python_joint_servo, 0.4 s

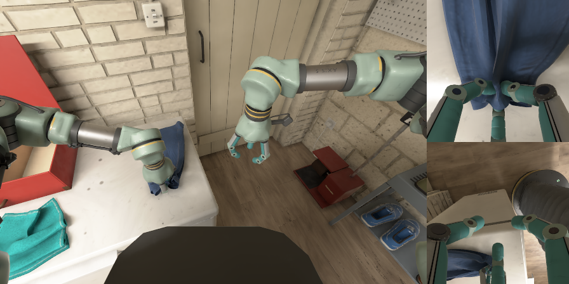R joints 100 29 -101 112 -114 97 72, 448 -104 170, 0 0 -100, -94 35 0, 44, tips 0 -30 146, 26 15 147, -26 15 147. L joints 89 37 -116 119 -134 81 24, 427 174 23, 10 4 -99, 76 -65 5, 4, tips 0 11 143, 8 -3 142, -8 -4 142. Torso joints 420. Base. Head 0 48. Camera 105 0 603, 67 0 -75, 0 -100 0
right.servo_j([1.754, 0.515, -1.767, 1.949, -1.983, 1.696, 1.248])
right.gripper.move(0.044)
right.move_thumb(0.000, -0.030, 0.146)
right.move_index(0.026, 0.015, 0.147)
right.move_middle(-0.026, 0.015, 0.147)
left.servo_j([1.553, 0.646, -2.031, 2.070, -2.339, 1.417, 0.411])
left.gripper.move(0.004)
left.move_thumb(0.000, 0.011, 0.143)
left.move_index(0.008, -0.003, 0.142)
left.move_middle(-0.008, -0.004, 0.142)
torso.move(0.420)
base.move(0.000, 0.000, 0.000)
head.move(0.001, 0.839)

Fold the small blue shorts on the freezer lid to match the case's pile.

right.servo_j([1.754, 0.515, -1.767, 1.951, -1.983, 1.696, 1.249])
left.servo_j([1.635, 0.663, -2.010, 2.080, -2.255, 1.448, 0.353])
left.gripper.move(0.009)
left.move_thumb(0.000, -0.005, 0.132)
left.move_index(-0.014, 0.008, 0.125)
left.move_middle(0.014, 0.008, 0.126)
